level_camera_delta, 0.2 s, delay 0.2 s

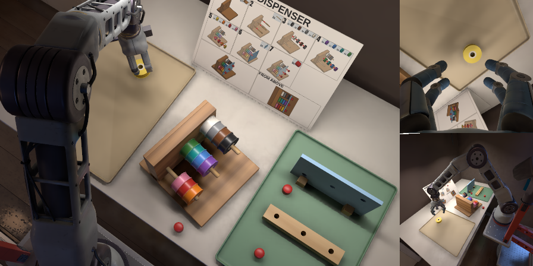R -179 994 632, 1 99 11, -27 -10 96, 66, tips 18 -41 147, 18 41 147, -18 41 146, -18 -41 147. Base. Camera 1124, -1 93 37, 100 1 0

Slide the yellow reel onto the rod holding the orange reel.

R485553527495493483501t500500500i500500500m500500500r500500500 B500500500
